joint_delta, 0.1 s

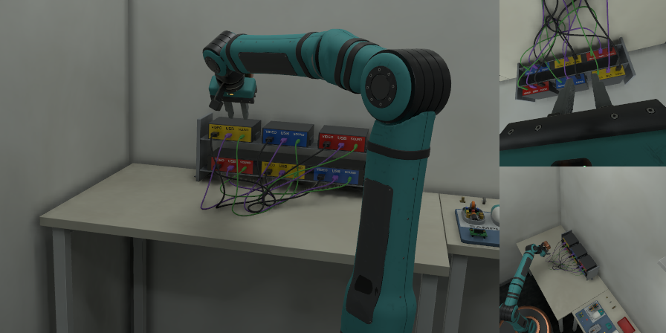R joints -48 -8 102 -35 60 60, 557 379 271, 67 -1 -74, 2 100 1, 29. Camera -1082 0 565, 95 20 -25, 21 -98 4

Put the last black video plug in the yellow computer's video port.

done
